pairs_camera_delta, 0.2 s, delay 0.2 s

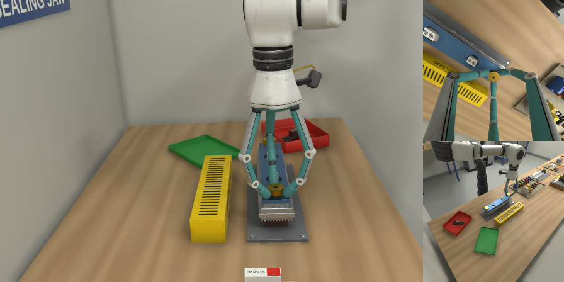R 106 78 747, 7 93 36, 1 36 -93, 22, tips 0 -17 199, 15 9 200, -15 9 199. Base. Camera 429, -7 -93 -36

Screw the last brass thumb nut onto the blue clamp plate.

position x=+0 y=+0 z=+0 rotation rx=+4.3 ry=+59.8 rz=+23.1 grip=-15 thumb thumb_x=+0 thumb_y=+11 thumb_z=-3 index index_x=-16 index_y=-6 index_z=-6 middle middle_x=+11 middle_y=-10 middle_z=-5
